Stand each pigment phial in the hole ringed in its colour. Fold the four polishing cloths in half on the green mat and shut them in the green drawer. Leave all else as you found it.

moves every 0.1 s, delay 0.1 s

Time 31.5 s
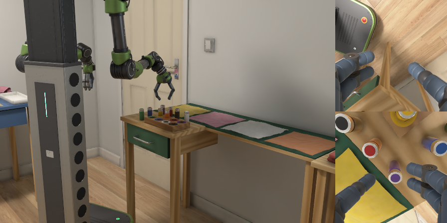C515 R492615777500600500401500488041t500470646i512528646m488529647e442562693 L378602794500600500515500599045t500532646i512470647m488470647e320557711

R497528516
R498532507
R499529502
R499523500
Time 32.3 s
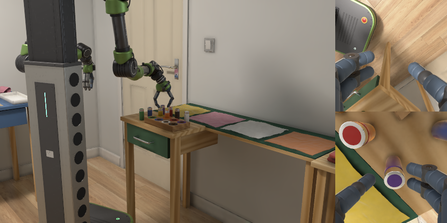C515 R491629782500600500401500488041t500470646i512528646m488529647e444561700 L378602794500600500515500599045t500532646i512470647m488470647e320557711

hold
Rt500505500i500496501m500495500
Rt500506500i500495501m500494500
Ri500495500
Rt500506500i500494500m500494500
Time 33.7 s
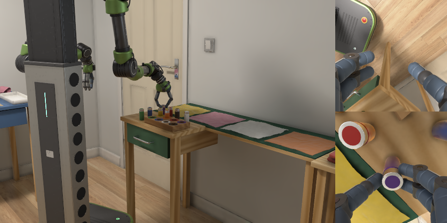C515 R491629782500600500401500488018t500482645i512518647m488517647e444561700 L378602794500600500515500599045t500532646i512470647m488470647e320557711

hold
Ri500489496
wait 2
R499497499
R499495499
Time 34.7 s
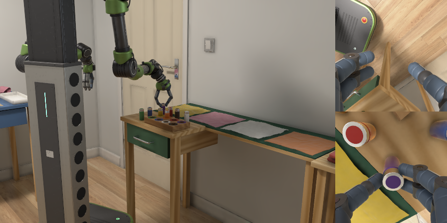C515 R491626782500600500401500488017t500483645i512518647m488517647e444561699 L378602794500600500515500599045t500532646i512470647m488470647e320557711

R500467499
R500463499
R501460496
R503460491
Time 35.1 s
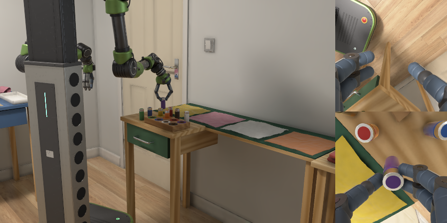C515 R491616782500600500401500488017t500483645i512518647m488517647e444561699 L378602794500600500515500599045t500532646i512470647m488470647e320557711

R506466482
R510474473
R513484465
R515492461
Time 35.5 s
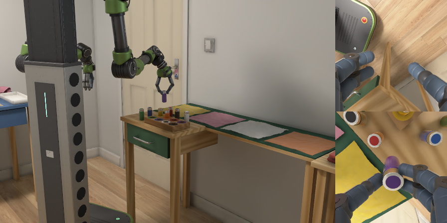C515 R493605777500600500401500488017t500483645i512518647m488517647e443561696 L378602794500600500515500599045t500532646i512470647m488470647e320557711

R516497459
R516499459
R516500459
R516499459t500511496
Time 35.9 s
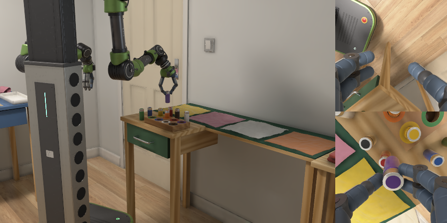C515 R498604764500600500401500488017t500483645i512518647m488517647e441562688 L378602794500600500515500599045t500532646i512470647m488470647e320557711

R516499458
R516499458
R516500458
R516499459
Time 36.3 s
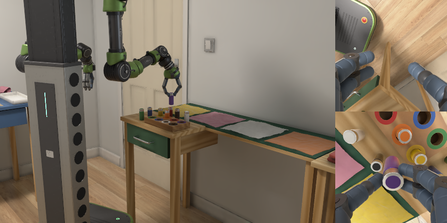C515 R503604751500600500401500488017t500483645i512518647m488517647e437563681 L378602794500600500515500599045t500532646i512470647m488470647e320557711

R515500458
R516499459
R516499458
R516499459
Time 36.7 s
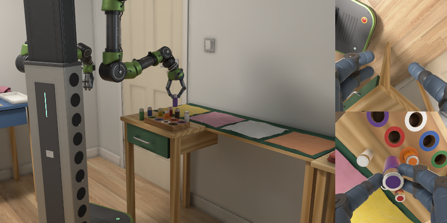C515 R509604739500600500401500488017t500483645i512518647m488517647e432562676 L378602794500600500515500599045t500532646i512470647m488470647e320557711

R515500459
R515503460
R513510463
R512517469
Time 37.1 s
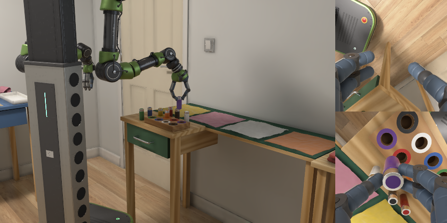C515 R514605726500600500401500488017t500483645i512518647m488517647e427562675 L378602794500600500515500599045t500532646i512470647m488470647e320557711

R508524478
R504528487
R502526494
R500522497
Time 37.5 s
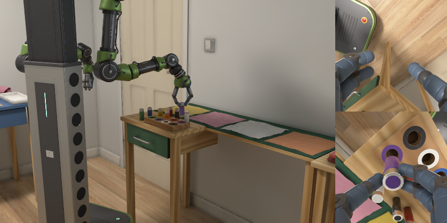C515 R516612719500600500401500488017t500483645i512518647m488517647e424561675 L378602794500600500515500599045t500532646i512470647m488470647e320557711

R500516499
R499511500
R499506500
hold
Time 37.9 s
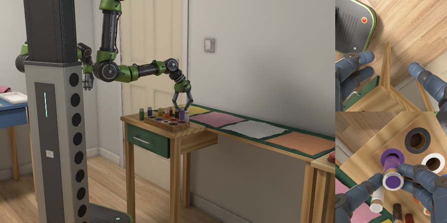C515 R516618719500600500401500488017t500483645i512518647m488517647e424561675 L378602794500600500515500599045t500532646i512470647m488470647e320557711

hold
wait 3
R499500499500501500500
R499502499
R499503499
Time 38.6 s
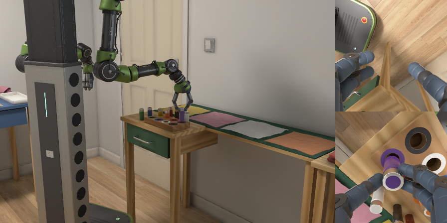C515 R516618719500600500401500489017t500483645i512518647m488517647e424561674 L378602794500600500515500599045t500532646i512470647m488470647e320557711

R499505499
R499506499
R499507500
R500507500
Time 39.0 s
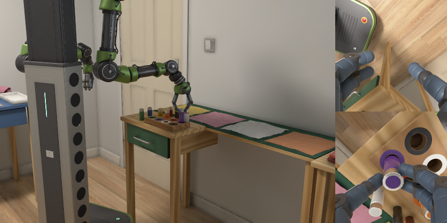C515 R516620719500600500401500489017t500483645i512518647m488517647e424561674 L378602794500600500515500599045t500532646i512470647m488470647e320557711

R500507500
R500507500
R500507499
R500507499
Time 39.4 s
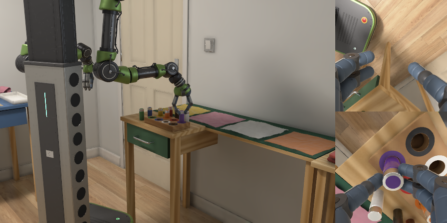C515 R516623719500600500401500489017t500483645i512518647m488517647e424561674 L378602794500600500515500599045t500532646i512470647m488470647e320557711

R499507499
R499507500
R499507500
R499507500
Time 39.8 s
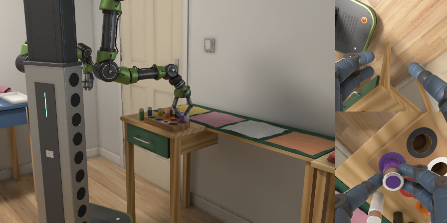C515 R516625719500600500401500489017t500483645i512518647m488517647e424561675 L378602794500600500515500599045t500532646i512470647m488470647e320557711

R500507499
R500507499
R500505499
hold
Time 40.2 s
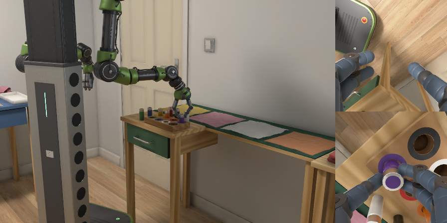C515 R516627719500600500401500489017t500483645i512518647m488517647e424561675 L378602794500600500515500599045t500532646i512470647m488470647e320557711

R499499500
hold
hold
hold
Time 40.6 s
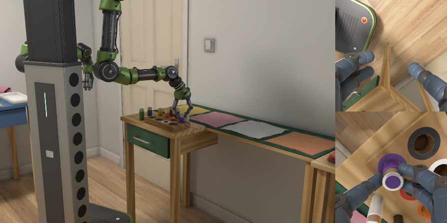C515 R516627719500600500401500489017t500483645i512518647m488517646e424561675 L378602794500600500515500599045t500532646i512470647m488470647e320557711

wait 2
Rt500507498i500493498m500493498
Rt500501500i500499500m500499500
R500500499t500499500i500501500m500501500
Rt500498500i500503500m500503500
Rt500497500i500504500m500504500
Rt500494500i500506500m500507500
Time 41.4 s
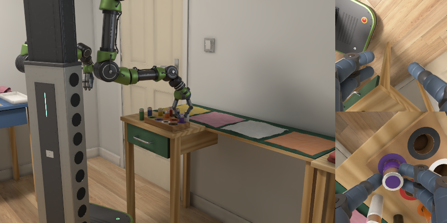C515 R516627719500600500401500489021t500481645i512519647m488519647e424561675 L378602794500600500515500599045t500532646i512470647m488470647e320557711

Rt500490500i500509500m500509500
Rt500492500i500507500
hold
hold
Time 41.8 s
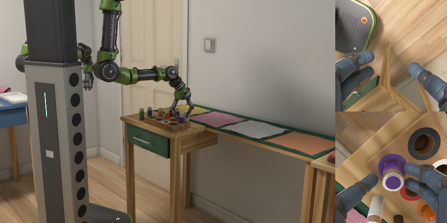C515 R516627719500600500401500489037t500472645i512527647m488527647e424561675 L378602794500600500515500599045t500532646i512470647m488470647e320557711

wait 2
R499497500
R499493500
R499487500
R499482500
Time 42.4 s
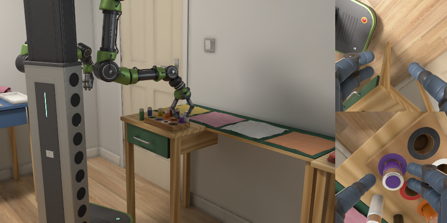C515 R516626719500600500401500489041t500471645i512529647m488529647e424561675 L378602794500600500515500599045t500532646i512470647m488470647e320557711

R499475501
R498470505
R496471514
R493476523
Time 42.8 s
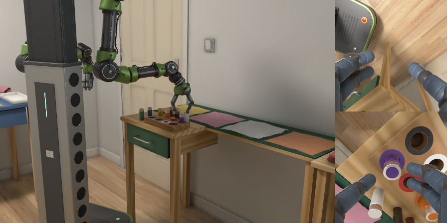C515 R516620719500600500401500489041t500471645i512529647m488529647e424561674 L378602794500600500515500599045t500532646i512470647m488470647e320557711

R491485532
R489492537
R488497539
R488499540
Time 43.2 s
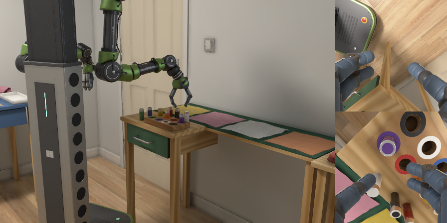C515 R514614728500600500401500489041t500471645i512529647m488529647e427562674 L378602794500600500515500599045t500532646i512470647m488470647e320557711

R488499540
R488500540
R487500540501499500500
R488499540
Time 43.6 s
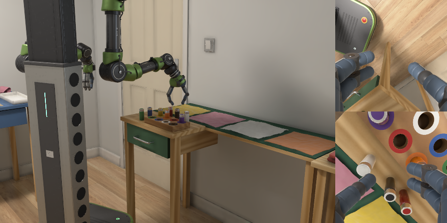C515 R510614741500600500401500489041t500471645i512529647m488529647e433562677 L378602794500600500515500599045t500532646i512470647m488470647e320557711

R487499540
R488499541
R487500540500500500500
R488501540
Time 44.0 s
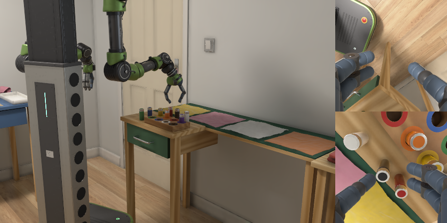C515 R506614754500600500401500488041t500471645i512529647m488529647e438563682 L378602794500600500515500599045t500532646i512470647m488470647e320557711

R489507537
R490515532
R493524522
R495530512
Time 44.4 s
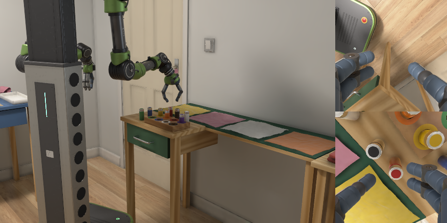C515 R503616766500600500401500488041t500471645i512529647m488529647e442562689 L378602794500600500515500599045t500532646i512470647m488470647e320557711

R498530504
R499527501
R499520500
R499513499
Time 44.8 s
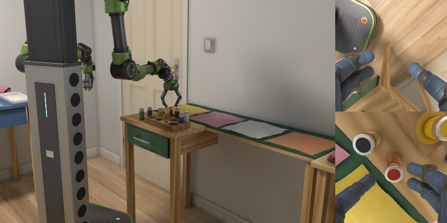C515 R502625769500600500401500488041t500471645i512529647m488529647e443562692 L378602794500600500515500599045t500532646i512470647m488470647e320557711

R499507500
hold
hold
hold
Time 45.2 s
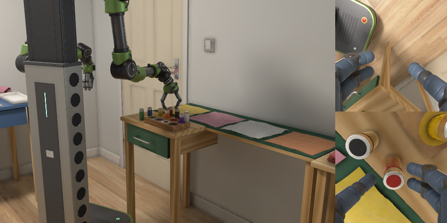C515 R502629769500600500401500488041t500471645i512529647m488529647e443562692 L378602794500600500515500599045t500532646i512470647m488470647e320557711

R500499499t500504500i500495500m500495500
Rt500505500i500494500m500494500
Rt500505500
Rt500505500i500494500m500494500
Rt500505500i500494500m500494500
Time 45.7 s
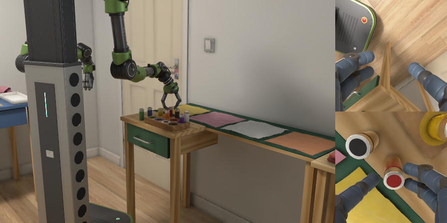C515 R502629769500600500401500488031t500475645i512524647m488523647e443562692 L378602794500600500515500599045t500532646i512470647m488470647e320557711

Rt500505500i500494500m500494500
Rt500505500i500494500m500494500
Rt500505500i500494500m500494500
Rt500501499i500498499m500498499
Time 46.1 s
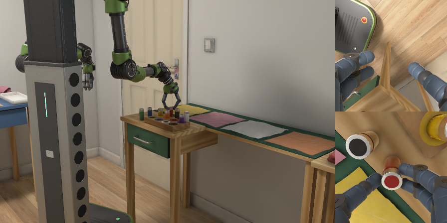C515 R502629769500600500401500488021t500480646i512518647m488518647e443562692 L378602794500600500515500599045t500532646i512470647m488470647e320557711

Rt500506498i500495498m500495498
Rt500511495i500492496m500492496
Rt500514495i500490496m500490496
Rt500513495
Ri500489497
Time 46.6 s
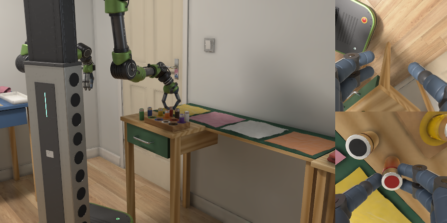C515 R502629769500600500401500488018t500481645i512517647m488516646e443562692 L378602794500600500515500599045t500532646i512470647m488470647e320557711

hold
hold
R500497499
R500493499
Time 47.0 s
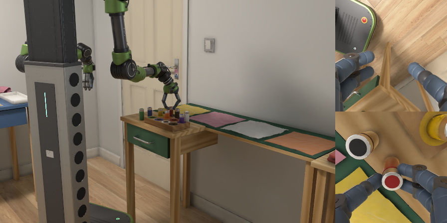C515 R502629769500600500401500488018t500482645i512517647m488516646e443562692 L378602794500600500515500599045t500532646i512470647m488470647e320557711

R500487499
R499480499
R499473499
R499466500
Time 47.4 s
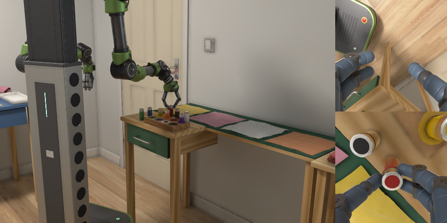C515 R502626769500600500401500488018t500482645i512517647m488516646e443562692 L378602794500600500515500599045t500532646i512470647m488470647e320557711

R499461499
R500459497
R501460490
R502464482
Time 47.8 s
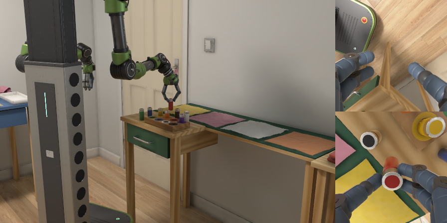C515 R502614769500600500401500488018t500482645i512517647m488516646e442562691 L378602794500600500515500599045t500532646i512470647m488470647e320557711

R502474472
R503484465
R504492460
R504496458
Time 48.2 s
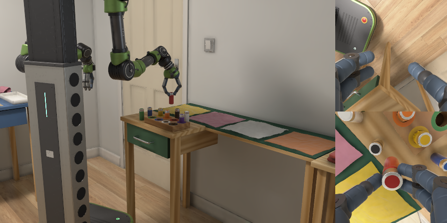C515 R503605762500600500401500488018t500482645i512517647m488516646e440562687 L378602794500600500515500599045t500532646i512470647m488470647e320557711

R504498457
R504499457
R505499457
R504500457
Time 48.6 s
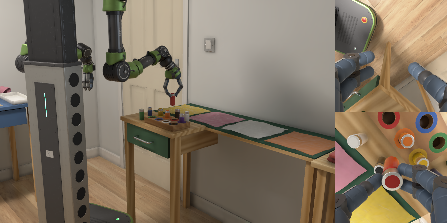C515 R504604749500600500401500488018t500482645i512517647m488516646e435563679 L378602794500600500515500599045t500532646i512470647m488470647e320557711

R504505458
R504511460
R503519468
R502527478t500511496i500489495
